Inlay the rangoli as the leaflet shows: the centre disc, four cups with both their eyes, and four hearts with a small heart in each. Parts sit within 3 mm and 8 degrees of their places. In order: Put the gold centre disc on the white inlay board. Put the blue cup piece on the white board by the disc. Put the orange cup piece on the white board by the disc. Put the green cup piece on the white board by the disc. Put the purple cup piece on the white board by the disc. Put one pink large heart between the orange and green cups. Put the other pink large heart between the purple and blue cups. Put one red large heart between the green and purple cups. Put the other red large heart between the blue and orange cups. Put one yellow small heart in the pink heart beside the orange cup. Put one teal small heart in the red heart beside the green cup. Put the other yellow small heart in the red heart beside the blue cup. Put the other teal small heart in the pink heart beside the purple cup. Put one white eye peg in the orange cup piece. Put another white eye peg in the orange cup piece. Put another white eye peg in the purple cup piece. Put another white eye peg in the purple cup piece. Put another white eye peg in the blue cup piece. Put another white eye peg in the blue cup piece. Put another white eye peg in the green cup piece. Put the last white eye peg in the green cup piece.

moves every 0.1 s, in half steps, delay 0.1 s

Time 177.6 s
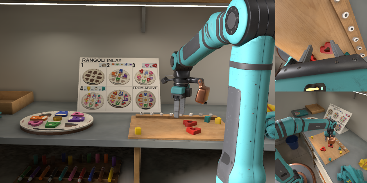C512 R553594572499600500546500589061

R534500494
hold
hold
hold
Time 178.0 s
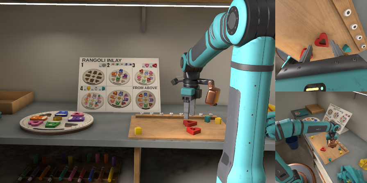C512 R558595571500600500549500587061

hold
hold
R501498497
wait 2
R501508497
R501520497
R501530497
R501534497
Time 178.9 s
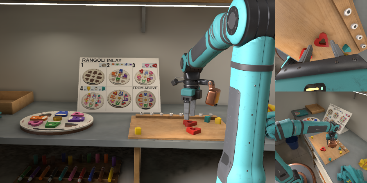C512 R559596571500600500549500587061

R502528499
R502522499
hold
R501506497500500500460
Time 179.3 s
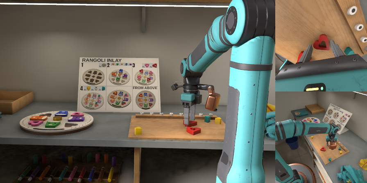C512 R559601571500600500549500587061

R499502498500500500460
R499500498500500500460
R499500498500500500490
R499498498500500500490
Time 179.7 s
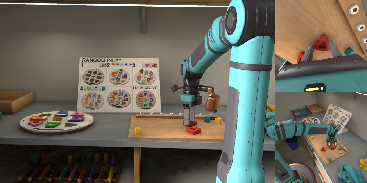C512 R559602571500600500549500587052

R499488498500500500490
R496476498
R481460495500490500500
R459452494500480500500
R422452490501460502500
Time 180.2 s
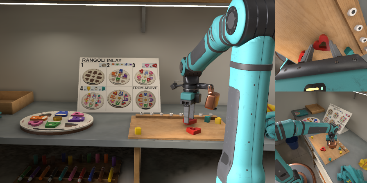C512 R557598571500600500546500589052

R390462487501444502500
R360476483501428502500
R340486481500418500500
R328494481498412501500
